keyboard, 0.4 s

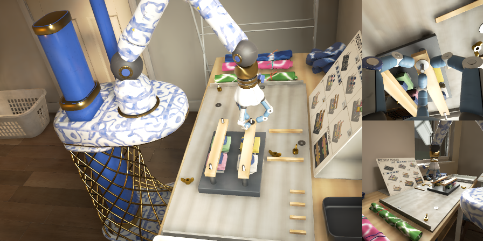R 99 739 954, 1 100 1, 43 0 -90, 32, tips 0 -24 132, 20 11 132, -21 12 132. Base. Camera 830, -11 58 81, 98 18 0

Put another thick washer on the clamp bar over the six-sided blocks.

> a18 r14 w45 z2
